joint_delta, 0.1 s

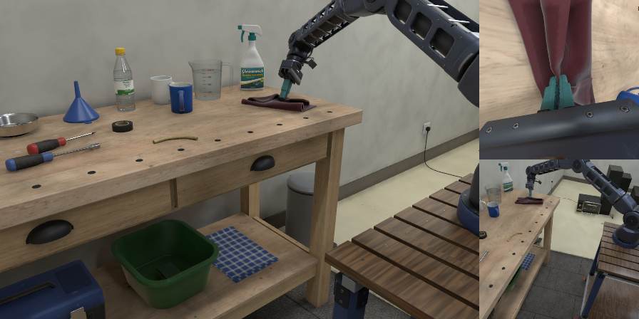R joints 23 61 7 55 22 86 -43, 1007 -284 663, -18 55 -82, -26 78 58, 4. Camera -74 772 1021, 73 -57 -38, -62 -79 0

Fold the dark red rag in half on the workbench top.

R500500500500500500500510
